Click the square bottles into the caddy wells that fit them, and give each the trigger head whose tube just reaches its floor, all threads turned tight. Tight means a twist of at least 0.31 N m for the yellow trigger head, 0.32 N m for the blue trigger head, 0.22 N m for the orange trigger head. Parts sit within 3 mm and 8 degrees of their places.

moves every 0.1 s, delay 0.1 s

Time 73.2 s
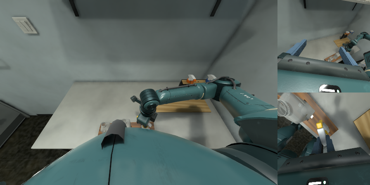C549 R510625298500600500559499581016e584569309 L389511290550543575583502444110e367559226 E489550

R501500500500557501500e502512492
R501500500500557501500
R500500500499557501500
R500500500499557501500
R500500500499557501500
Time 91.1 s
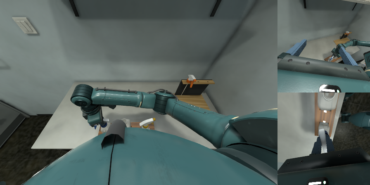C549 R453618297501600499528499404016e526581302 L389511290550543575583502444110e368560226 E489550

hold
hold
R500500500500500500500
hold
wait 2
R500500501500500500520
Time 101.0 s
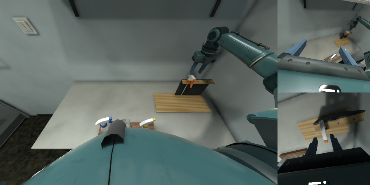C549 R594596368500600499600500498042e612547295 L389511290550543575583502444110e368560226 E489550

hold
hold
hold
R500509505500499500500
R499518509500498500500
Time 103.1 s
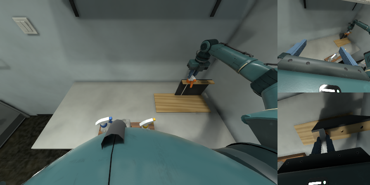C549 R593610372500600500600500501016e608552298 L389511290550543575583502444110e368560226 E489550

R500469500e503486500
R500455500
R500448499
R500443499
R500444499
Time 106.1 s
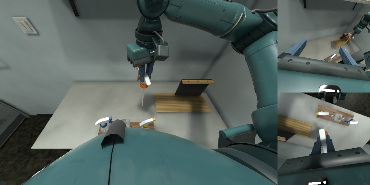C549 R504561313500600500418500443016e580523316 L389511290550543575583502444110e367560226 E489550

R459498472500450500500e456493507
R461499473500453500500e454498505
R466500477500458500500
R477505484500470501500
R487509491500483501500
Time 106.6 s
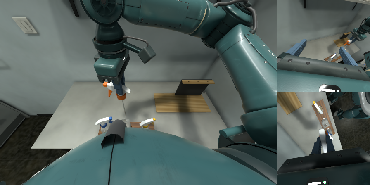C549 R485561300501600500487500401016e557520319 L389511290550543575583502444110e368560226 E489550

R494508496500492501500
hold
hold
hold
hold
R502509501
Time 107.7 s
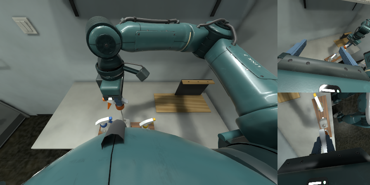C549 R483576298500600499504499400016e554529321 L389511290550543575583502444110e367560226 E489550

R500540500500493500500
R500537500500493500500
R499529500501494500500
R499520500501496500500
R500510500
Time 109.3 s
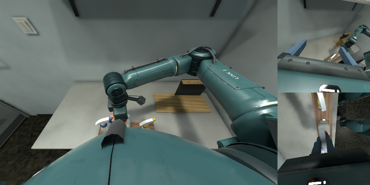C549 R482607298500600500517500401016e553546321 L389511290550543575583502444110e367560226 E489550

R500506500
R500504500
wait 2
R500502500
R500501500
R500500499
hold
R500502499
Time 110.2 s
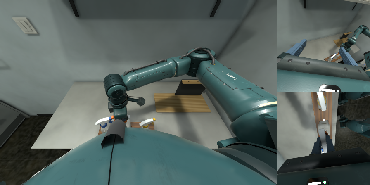C549 R482608298500600500517500401016e553547321 L389511290550543575583502444110e367560226 E489550

R500503499
R500504500
R500503500
R500502500
hold
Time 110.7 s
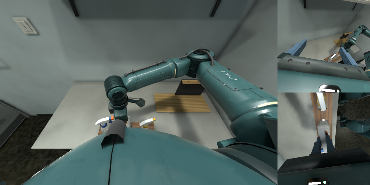C549 R482610298500600500517500401016e553547321 L389511290550543575583502444110e367560226 E489550

hold
hold
Re499491501
Re497477502
Re495468502
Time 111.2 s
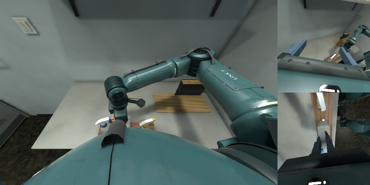C549 R482610298500600500517500401016e553546321 L389511290550543575583502444110e367560226 E489550

Re493466500
Re491465498
Re492466497
R500501500e493476497
R500504500e497491499
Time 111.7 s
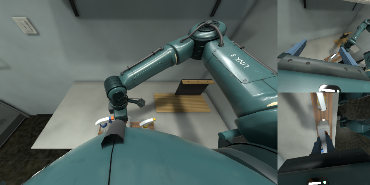C549 R482610298500600500517500401016e549529321 L389511290550543575583502444110e367560226 E489550

R500505500e499499500
R500505500
R500505500500514501500
R500505500499536501500
R500505500499552501500
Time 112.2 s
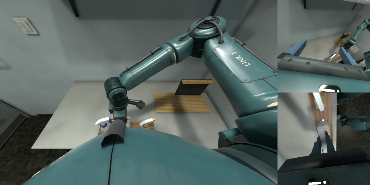C549 R482611298501600500502500400016e547526320 L389511290550543575583502444110e367560226 E489550

R500505499500557501500e499502500
R500505500500557501500
R500505500499557501500
R500505500500557501500e502502501
R500504500500558501500e500500500
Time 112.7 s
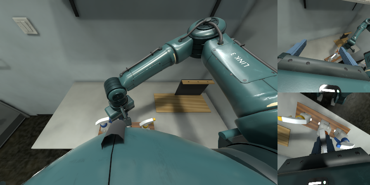C549 R482611297501600500416500446016e547527321 L389511290550543575583502444110e368560226 E489550

R500504501500557501500e500501500
R500504501500557501500e502504501
R501504501500558501500e502504501
R501504501500558501500e500502500
R501504501500557501500e500502500
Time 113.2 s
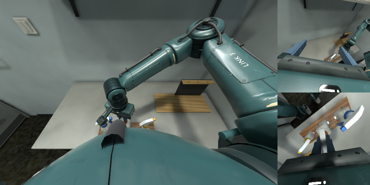C549 R482611297500600500410500544016e547527320 L389511290550543575583502444110e368560226 E489550

R501504501500557501500e500502500
R502504501500558501500e500503500
R502504501500558501500e503503501
R502504501500557501500e503504501
R502504501500557501500e501501500
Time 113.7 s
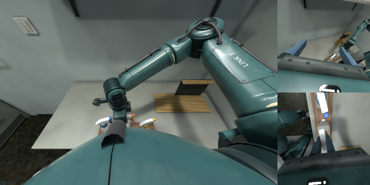C549 R481612297501600500492500600016e547527320 L389511290550543575583502444110e368560226 E489550

R502504501500557501500
R502504500500557501500
R502504500500557501500
R502504500500558501500e503501501
R502504500500557501500e501500500
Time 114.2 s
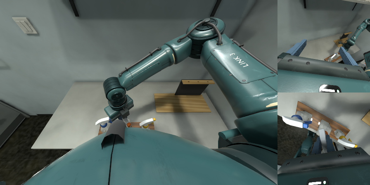C549 R481611298501600500582499558016e547527320 L389511290550543575583502444110e367560226 E489550

R502504499500558501500e501501500
R502504499500557501500e503504501
R502503499500557501500e503503501
R501503499500558501500
R501503499500558501500e501501500
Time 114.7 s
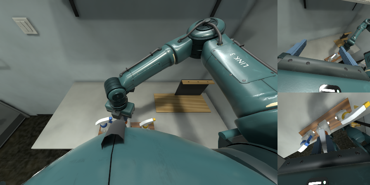C549 R482612298501600500591499459016e547527320 L389511290550543575583502444110e368560226 E489550

R501503499500546501500
R500503497500529501500e493489497
R499503496499517501500e476453486
R499504494499513500500e451420464
R500503498500515500500e446425453
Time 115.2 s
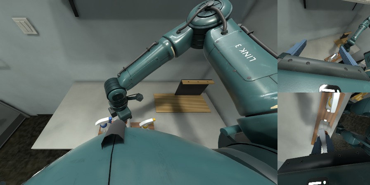C549 R482612297501600499551499414016e543519318 L389511290550543575583502444110e367560226 E489550

R500504500500515500500e460456461
R500504501500515500500e470476471
R500503499501514500500e474483475
R499503500501512500500e480489481
hold
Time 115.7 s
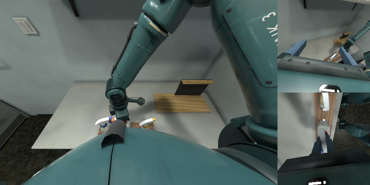C549 R482612298500600499527499404016e525495301 L389511290550543575583502444110e367560226 E489550

hold
hold
hold
R500502500501500500519
R500499501
R500488500501498500500
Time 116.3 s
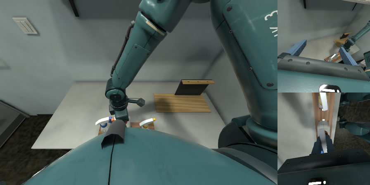C549 R482612298500600499524499403017e523493299 L389511290550543575583502444110e367560226 E489550

R500476499501493500500
R500478499501476500500
R500488500500458500500e519503512
R500495501500448500500
R500499501500446499500
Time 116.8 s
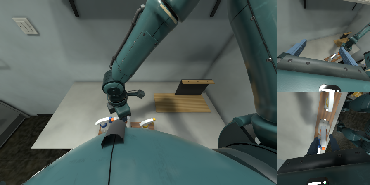C549 R482604298500600500555500416035e530491300 L388511290550543575583502444110e367560226 E489550

R500500499501445499500e512515516
R500500500501445500500
R500500500500445500500e511513512
R500501500500446500500
R500500500501445500500
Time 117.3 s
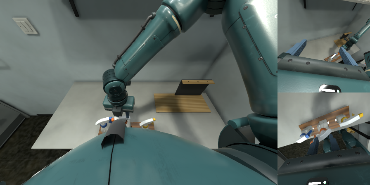C549 R482603298500600500600500501035e537498308 L389511290550543575583502444110e368560226 E489550

R500500500501445499500e507513509
R500500500500446499500
R500501500500445500500e505511506
R500501500500446500500
R500501500501446500500
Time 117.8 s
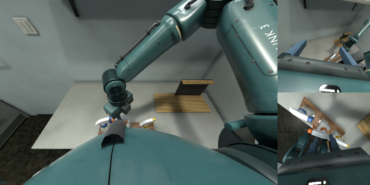C549 R482604298500600500554500584035e542505313 L389511290550543575583502444110e368560226 E489550

R500507500501450500500e502513506
R500514500500457500500e498513505
R500519500500474500500e494514504
R500520500500490500464
R500513500
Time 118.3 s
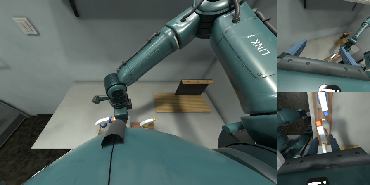C549 R482609298500600500477500597035e543512316 L389511290550543575583502444110e368560226 E489550

R500505500
hold
hold
hold
hold
hold
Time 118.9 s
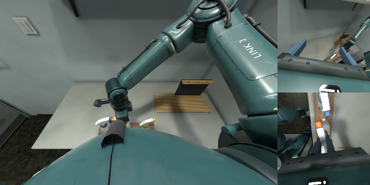C549 R482612298500600500476500597016e541514316 L389511290550543575583502444110e368560226 E489550

R500500500500523500500
R500501499500546500500e495494497
R499501499500557500500
R499501500500558500500e493492495
R499501500500557500500
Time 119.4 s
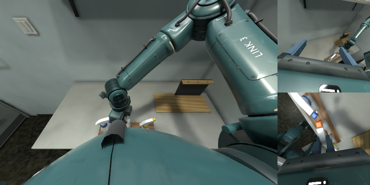C549 R482612297500600500538500592016e540512316 L389511290550543575583502444110e368560226 E489550

R499501500500557500500e493491495
R499501500499557501500
R499501500499557501500e493491494
R499501501499557501500
R499501501499557501500
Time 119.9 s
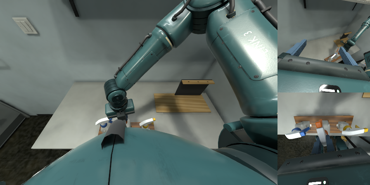C549 R482612297501600500599499514016e536507313 L389511290550543575583502444110e367560226 E489550

R499501501499557501500e493489493
R499501501499556501500
R499501501499551501500
R500501501500544501500
R500501501500535502500e494491492
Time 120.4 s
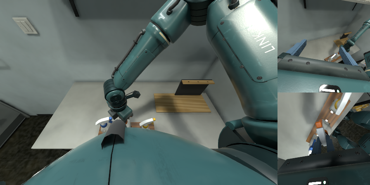C549 R481612297502600500567499425016e531502309 L389511290550543575583502444110e368560226 E489550

R500501501500527502500e493490491
R500501501500520501500e486485485
R500501501500516501500e482482479
R500501501500511502500e485486482
R500501501500507502500
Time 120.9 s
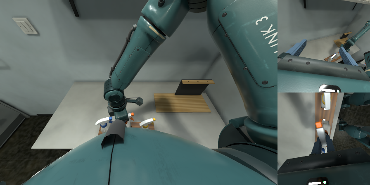C549 R481612298501600500532499405016e525496302 L389511290550543575583502444110e368560226 E489550

R500501501500504501500
hold
hold
hold
R500501501500501501528
hold
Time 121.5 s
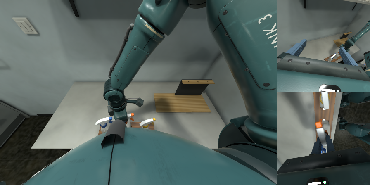C549 R481612297501600500528499404016e523495300 L389511290550543575583502444110e368560226 E489550

hold
hold
hold
hold
R501492500
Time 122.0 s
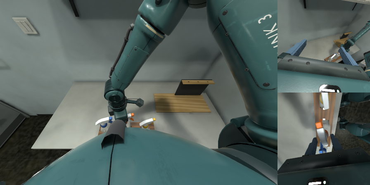C549 R481613298500600500527500404044e523495300 L389511290550543575583502444110e368560226 E489550

R501479500e511486495
R501466495500500500511
R501458488
R503455481500500500525
R505457476
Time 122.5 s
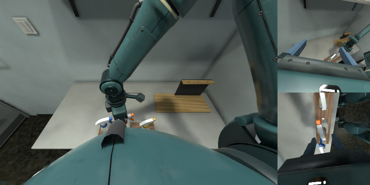C549 R482600295500600500527500404055e530487297 L389511290550543575583502444110e368560226 E489550

R505463476500500500516
R504473481
R503484489
R501494495
hold
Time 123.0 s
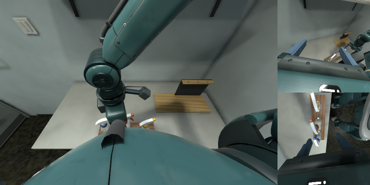C549 R484583286500600500527500404080e539477289 L389511290550543575583502444110e368560226 E489550

hold
hold
hold
hold
hold
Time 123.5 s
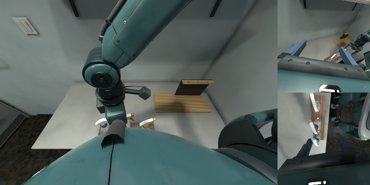C549 R484583285500600500527500404080e539477289 L389511290550543575583502444110e368560226 E489550

hold
hold
hold
hold
hold
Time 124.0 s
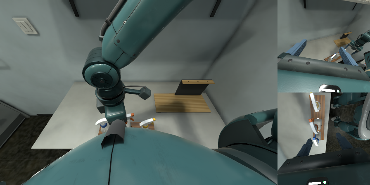C549 R484583285500600500527500404080e539477289 L389511290550543575583502444110e368560226 E489550

done
